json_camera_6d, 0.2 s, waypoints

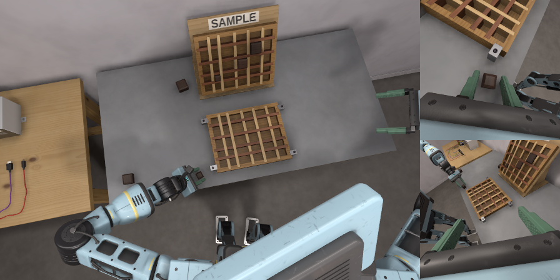R 546 -87 802, -81 2 59, 16 -96 25, 110. L -45 150 1070, 56 -13 82, 50 84 -20, 42. Base. Camera 1113, 0 -22 -98
{"right": {"position": [0.546, -0.087, 0.802], "rotation": [-0.566, -0.295, -0.770, 0.158, -0.955, 0.250], "gripper": 0.110}, "left": {"position": [-0.045, 0.150, 1.070], "rotation": [0.662, -0.520, -0.540, 0.497, 0.844, -0.202], "gripper": 0.042}, "base": [0.000, 0.000, 0.000]}

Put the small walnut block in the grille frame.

{"right": {"position": [0.546, -0.087, 0.802], "rotation": [-0.566, -0.295, -0.770, 0.158, -0.955, 0.250], "gripper": 0.110}, "left": {"position": [-0.045, 0.150, 1.070], "rotation": [0.662, -0.515, -0.544, 0.497, 0.846, -0.195], "gripper": 0.002}, "base": [0.000, 0.000, 0.000]}
